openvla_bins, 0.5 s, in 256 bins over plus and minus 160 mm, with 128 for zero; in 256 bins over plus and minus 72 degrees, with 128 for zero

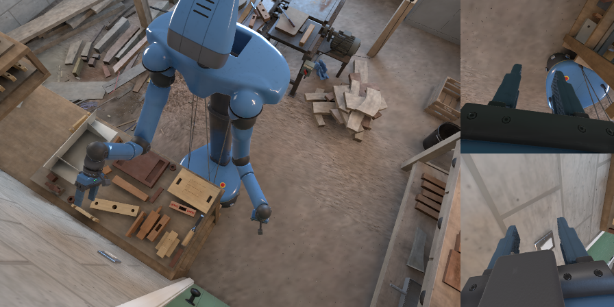R -592 189 1085, -36 89 28, 30 -17 94, 58. L 158 385 1552, -5 40 92, -96 -27 6, 45. Base. Camera 2443, 5 -39 -92

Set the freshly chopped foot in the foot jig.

128 128 128 128 128 128 157 128 128 128 128 128 128 123 128 216 128
